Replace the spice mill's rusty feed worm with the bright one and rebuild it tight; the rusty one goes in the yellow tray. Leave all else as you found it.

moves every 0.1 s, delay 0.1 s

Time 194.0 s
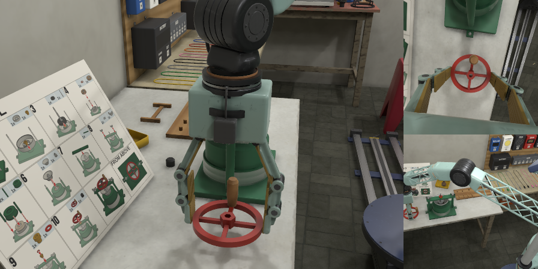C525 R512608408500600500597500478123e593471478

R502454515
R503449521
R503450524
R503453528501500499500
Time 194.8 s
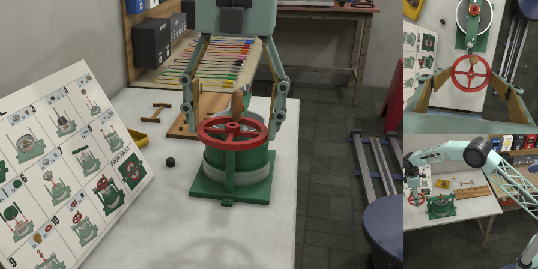C525 R515574426499600499598501478123e600439493

R507488553
R507492554
R507496554
R506498552
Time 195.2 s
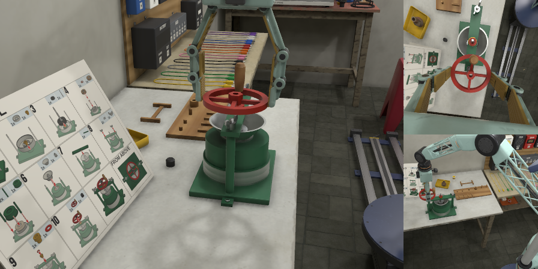C525 R518569450499600498598501478123e603422510

R506500547
R504501535
R502501523
R501500512
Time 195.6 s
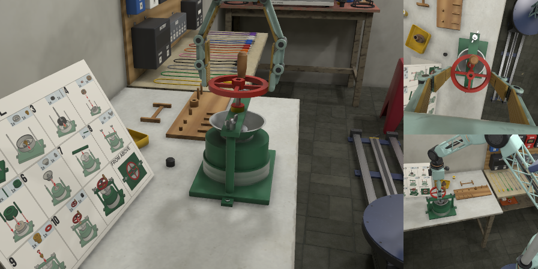C525 R520569466499600498598501478123e604417517

R501501507
hold
hold
hold
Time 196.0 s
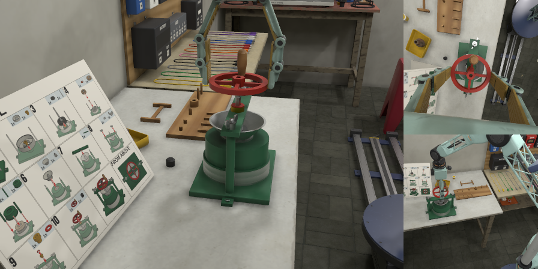C525 R521569470500600500598500478123e604416518

R501505500
R501510500
R500514499
R500512499
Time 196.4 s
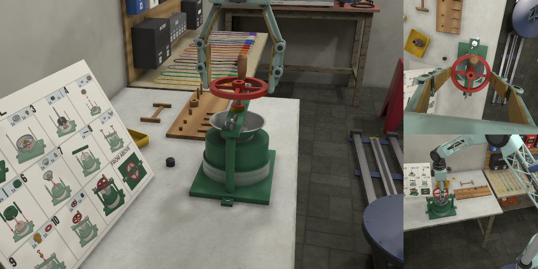C525 R521573470500600500598500478123e603417518

R500508500
R500504500
hold
R500500500
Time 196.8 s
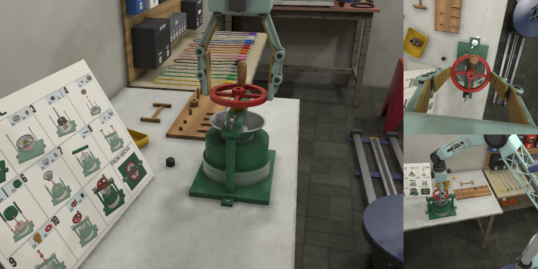C525 R521576470500600500598500478123e602419517

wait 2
R500505500
R500510500
R500511500
R501506500
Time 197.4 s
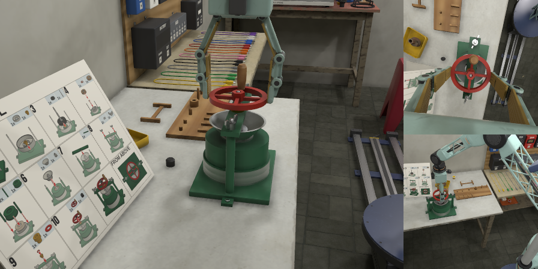C525 R521578470500600500598500478123e601420516

R500502500
R500502500500500500523
hold
hold
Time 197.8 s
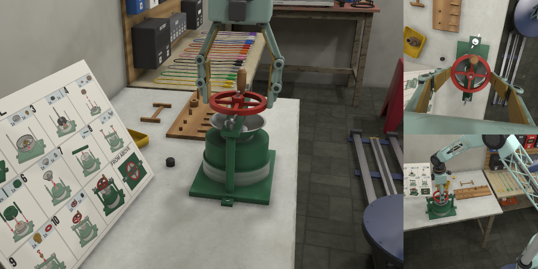C525 R521580470500600500598500478131e600421516

hold
hold
hold
hold
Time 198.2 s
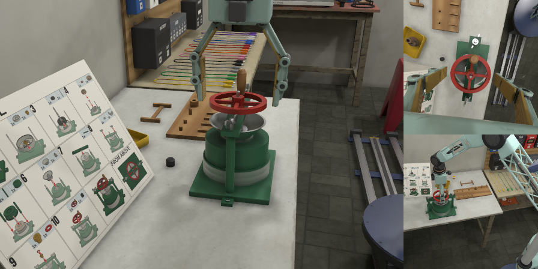C525 R521580470500600500598500478147e600421516

R500491500
R500482500
R499473500
R496473501
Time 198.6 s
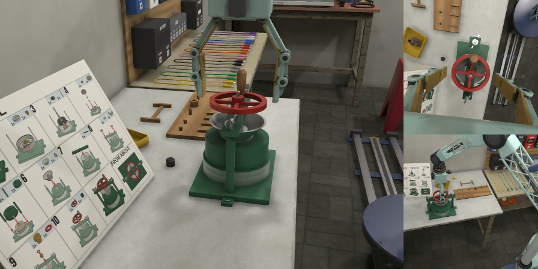C525 R521577470500600500598500478147e601419517

R482477505
R467485509500500500460
R454496513500500499460
R450500514500500499460
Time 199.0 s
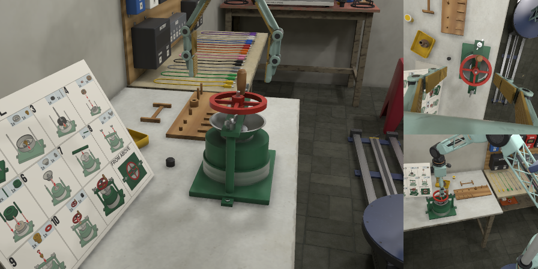C525 R512567472500600500598500478144e598421520

R451505514500500500460
R457510512500500501460
R469513508500500502460
R480516505500500502460
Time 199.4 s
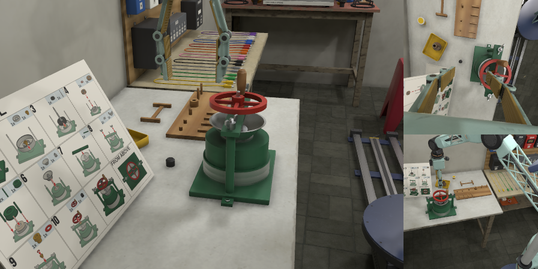C525 R493569478502600500598498478088e587433523

R488528503500500502464
R488541503
R489551504
R489552504
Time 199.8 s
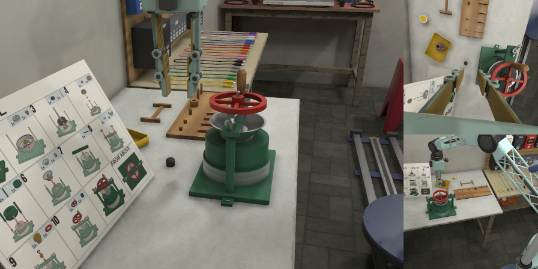C525 R488579479501600500598499478045e582440522

R489551503
R490548503
R493536502
R496522501
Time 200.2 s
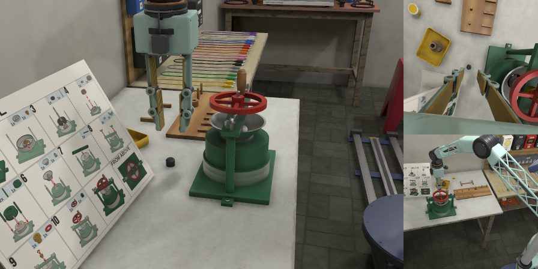C525 R484600480501600500598499478044e575453520

R498511500
R498506500
hold
R500501500
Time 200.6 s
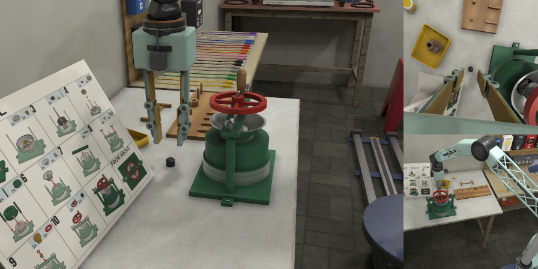C525 R482607481501600500598500478044e573458520

hold
hold
R500507500
R500516500
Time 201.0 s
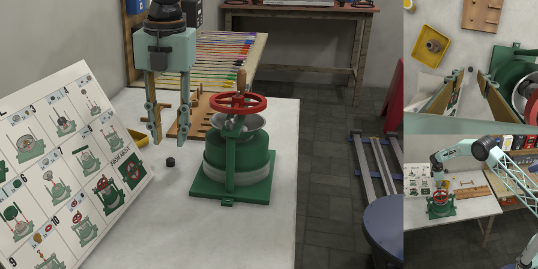C525 R482607481500600500598500478044e573457520

R499526500
R500530500
R500525500
R500517500
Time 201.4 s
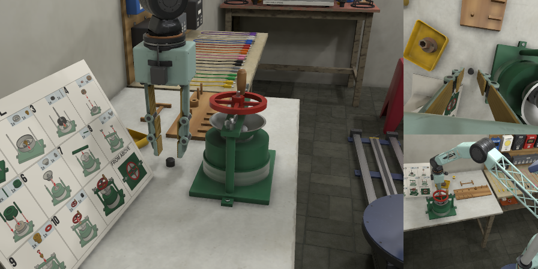C525 R482618481501600500598499478044e570465519

R500508500
R500505500
hold
hold
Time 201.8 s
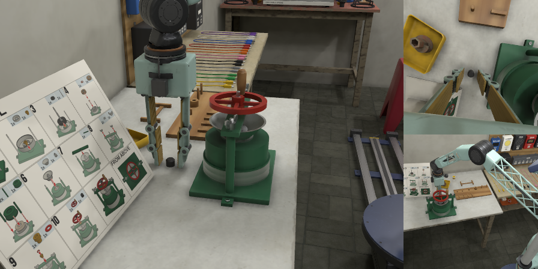C525 R482621481500600500598500478044e569467519

R500500500500500500460
R500500500500500500460
R500500500500500500460
R501500500500500500469
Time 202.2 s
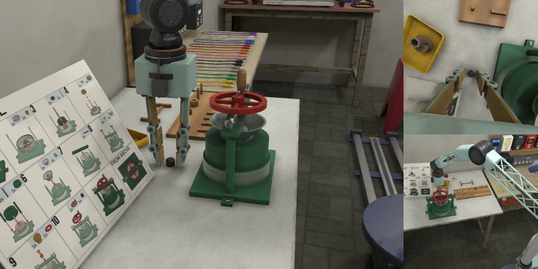C525 R482621481500600500598500478032e569467519

hold
R500500500
hold
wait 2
R500491500
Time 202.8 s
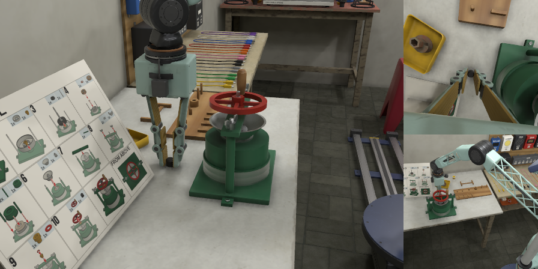C525 R482621481500600500598500478021e569466519

R500482500
R500472500
R500469500
R500466500
